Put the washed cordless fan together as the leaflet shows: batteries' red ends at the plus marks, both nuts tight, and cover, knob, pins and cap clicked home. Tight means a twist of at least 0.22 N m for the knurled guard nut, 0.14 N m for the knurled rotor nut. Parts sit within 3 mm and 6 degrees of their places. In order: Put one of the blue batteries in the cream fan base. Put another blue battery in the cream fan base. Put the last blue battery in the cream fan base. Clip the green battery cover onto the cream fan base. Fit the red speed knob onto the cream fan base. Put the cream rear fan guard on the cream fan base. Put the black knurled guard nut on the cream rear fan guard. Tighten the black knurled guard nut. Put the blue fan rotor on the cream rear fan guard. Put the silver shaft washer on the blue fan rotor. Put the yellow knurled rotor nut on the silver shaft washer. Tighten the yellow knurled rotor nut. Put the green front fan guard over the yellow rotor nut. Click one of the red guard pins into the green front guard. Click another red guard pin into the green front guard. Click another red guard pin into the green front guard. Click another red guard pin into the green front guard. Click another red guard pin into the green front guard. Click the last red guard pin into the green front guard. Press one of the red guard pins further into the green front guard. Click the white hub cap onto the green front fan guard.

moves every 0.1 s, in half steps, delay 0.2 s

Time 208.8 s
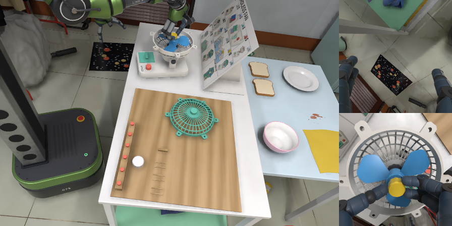C552 R529649474498600498428497430020t500481629i512518630m488519631e445588415 L450703546532592522424539448126t500575645i512426647m488426647e385596504

hold
hold
R499498497500498500500t500501500i500500499m500499500
R499498497500494500500t500501500i500499500m500500501
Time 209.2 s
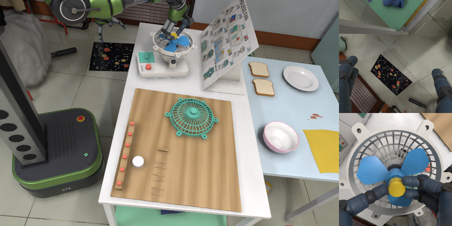C552 R529649474498600498427497432020t500481629i512518630m488519631e445588415 L450703546532592522424539448126t500575645i512426647m488426647e385596504

R499498497500486500500t500498500i500501500m500502500
R498500499500474500500t500497500i500503500m500503500
R498500499500452500500t500496500i500504500m500504500
R496500499500430500500t500494500i500507500m500506500
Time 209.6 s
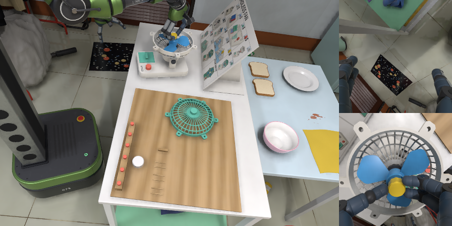C552 R529649474498600498432497427024t500479629i512519631m488520631e446588415 L450703546532592522424539448126t500575645i512426647m488426647e385596504

R496498499500404500500t500495500
R496498499500384500500
R498496499502372501500t500498500
R498498499502366501500
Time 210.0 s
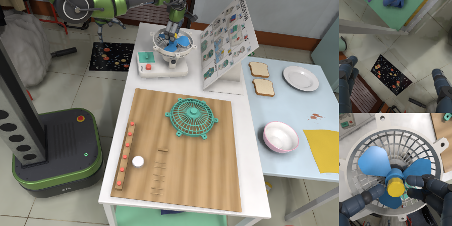C552 R529649474499600496476496403035t500473630i512526631m488526631e450586416 L450703546532592522424539448126t500575645i512426647m488426647e385596504

R497498501502366501500
R498498499502366501500
R496496499500366500500
R496496499500366500500
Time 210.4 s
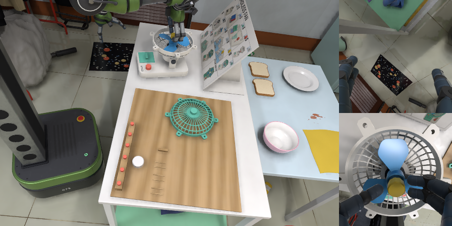C552 R529649474503600497551496414037t500472630i512526631m488526631e461579420 L450703546532592522424539448126t500575645i512426647m488426647e385596504

R494496498500368500500
R495496496498368499500
R495496496498368499500
R497496497498366499500
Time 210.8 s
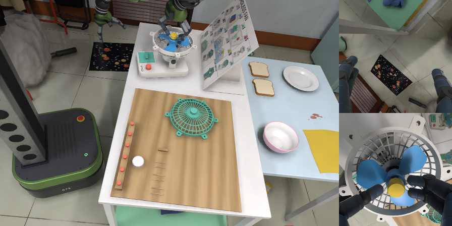C552 R529649473506600500597495476037t500472630i512526631m488526631e470568427 L450703546532592522424538448126t500575645i512426647m488426647e385596504

R497496497496366499500
R497496497496366499500
R495496496496366499500
R496496494496366499500
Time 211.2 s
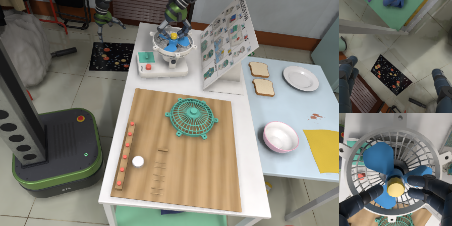C552 R529649473505600503585494552037t500472630i512526631m488526631e474560436 L450703546532592522424538448126t500575645i512426647m488426647e385596504

R498496495496368499500
R498498495496368499500
R499498497496368499500
R499500497496366499500
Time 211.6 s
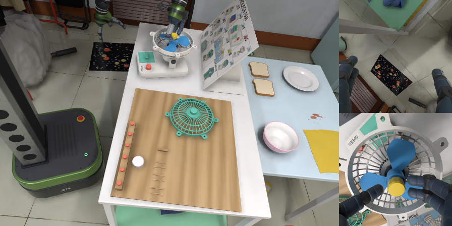C552 R529649473502600505524494597037t500472630i512526631m488526631e466567436 L450703546532592522424539448126t500575645i512426647m488426647e385596504

R501498498496366499500
R499498496496366499500
R499498497498366499500
R499500497498366499500
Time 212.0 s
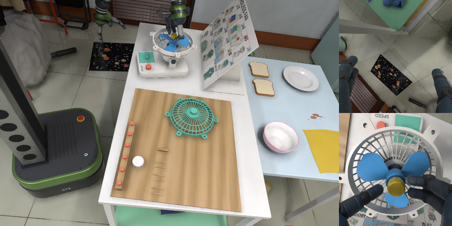C552 R529649473498600504448496585037t500472630i512526631m488526631e456577431 L450703546532592522424539448126t500575645i512426647m488426647e385596504

R501500498500366500500
R501498498501372498500
R501498498503392499500
R501498498503416497500
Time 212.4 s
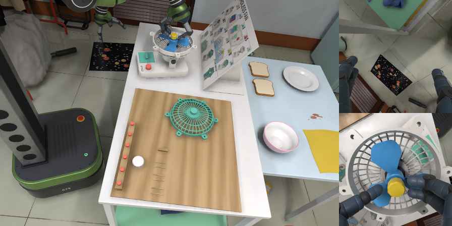C552 R529649473496600500403496523037t500472630i512526631m488526631e447585423 L450703546532592522424539448126t500575645i512426647m488426647e385596504

R500498500503444499500
R498500499501466498500
hold
hold
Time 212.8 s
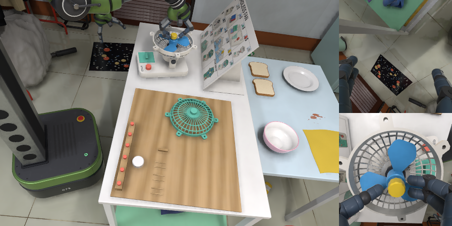C552 R529649473497600499402497483037t500472630i512526631m488526631e445587419 L450703546532592522424539448126t500575645i512426647m488426647e385596504

hold
hold
R499498497502506501500t500505500i500495500m500494500
R499498497502514501500
R499498497500532500500t500505500i500495500
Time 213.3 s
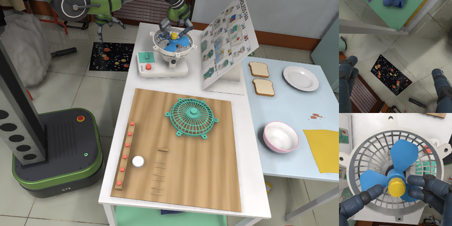C552 R529649473497600499402497481035t500473630i512525631m488525631e444588418 L450703546532592522424539448126t500575645i512426647m488426647e385596504

R496498499500552500500t500505500i500495500m500495499
R496500499499584502500t500504498i500497499m500496498
R497498497500610500500t500503500i500497500m500498500
R497498497500628500500t500502499m500498500
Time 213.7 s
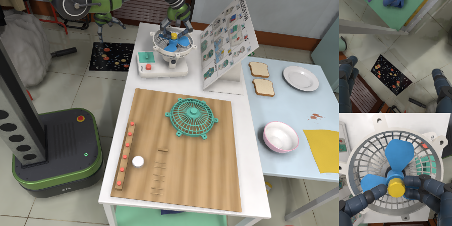C552 R529649473496600501400496509023t500479629i512519630m488519630e446586421 L450703546532592522424539448126t500575645i512426647m488426647e385596504

R497498497501634498500t500505498i500497499m500496499
R497498497501636498500t500508496i500496498m500494498
R497498497500636500500t500506497i500497498m500496498
R496496499500638500500i500497499m500495498
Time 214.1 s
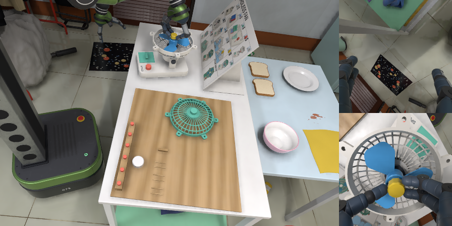C552 R529649473498600504434495575020t500480629i512518630m488518631e453580428 L450703546532592522424538448126t500575645i512426647m488426647e385596504

R496496499500638500500t500505498m500496498
R496496499500636500500t500504498
R496496499502636501500t500504499m500496499
R496496499501636503500i500498500m500497499
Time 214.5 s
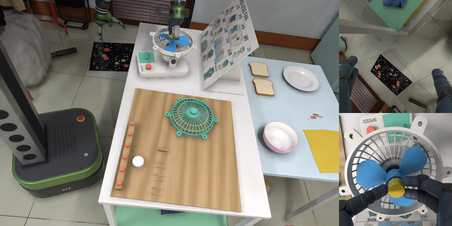C552 R529649473502600505509495599020t500481629i512518630m488518630e464569435 L450703546532592522424538448126t500575645i512426647m488426647e385596504

R496496499501636503500i500498499
R497496497503636503500t500504499
R496496499503636503500t500503499i500499499
R496498499503636503500
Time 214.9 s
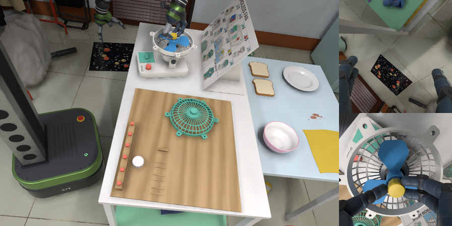C552 R529649474505600503578494562020t500480629i512517630m488518631e473560437 L450703546532592522424539448126t500575645i512426647m488426647e385596504

R498498499501638503500m500498499
R498498499501638503500t500502499i500499500
R498498499501638503500
R498498499503636503500m500497499
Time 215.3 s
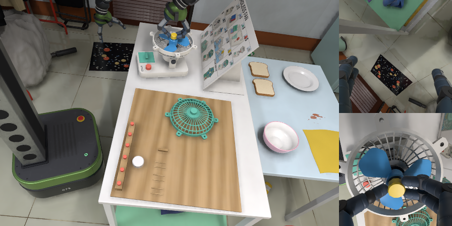C552 R529649474505600500599495486021t500480629i512518630m488519631e472566429 L450703546532592522424539448126t500575645i512426647m488426647e385596504

R498498499503636503500
R499500497501636503500
R499500497501636503500
R499500497502636501500
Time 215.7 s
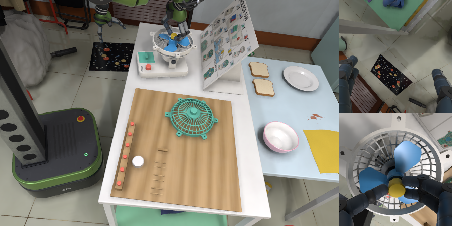C552 R529649474502600497559496419021t500480629i512518630m488519631e463577421 L450703546532592522424539448126t500575645i512426647m488426647e385596504

R499498497502636501500
R499498497500636500500
R499498497500632500500
R498500499501612498500
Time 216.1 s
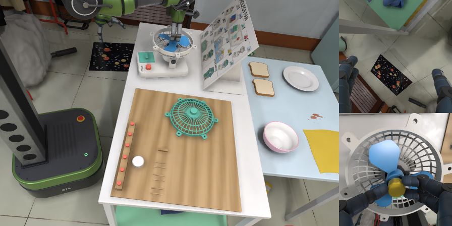C552 R529649474498600496482496402021t500480629i512518630m488518631e452585416 L450703546532592522424539448126t500575645i512426647m488426647e385596504

R498498499501586496500
R498498499499556497500
R498498499499534497500
R498500499498518499500
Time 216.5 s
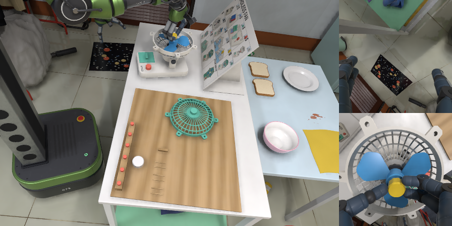C552 R529649474497600499432497426021t500480629i512518631m488519631e446588415 L450703546532592522424539448126t500575645i512426647m488426647e385596504

hold
Ri500499499m500498499
R498498499
Rm500497499
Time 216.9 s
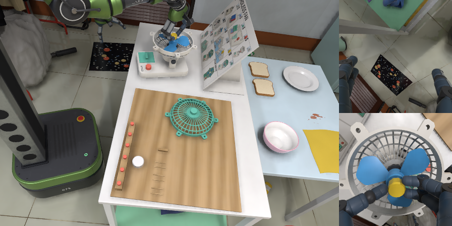C552 R529649474497600499427497432021t500480629i512518630m488519631e445588415 L450703546532592522424539448126t500575645i512426647m488426647e385596504

Rt500503499i500498499
Rt500501499i500499499m500498499
R498498499500496500500t500499500i500499500m500499500
R498498499500490500500t500498500i500502500m500502500
R498498499500480500500t500497500i500503500m500503500
R498500499500464500500t500496500i500505500m500504500
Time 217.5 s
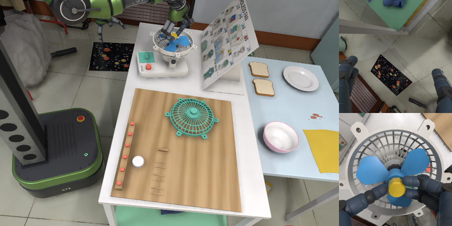C552 R529649474497600498428497430023t500479629i512519630m488519631e445588415 L450703546532592522424539448126t500575645i512426647m488426647e385596504

R496500499500442500500t500494500i500507500m500506500
R496500499500416500500
R496498499500392500500i500503500
R498498499502378501500
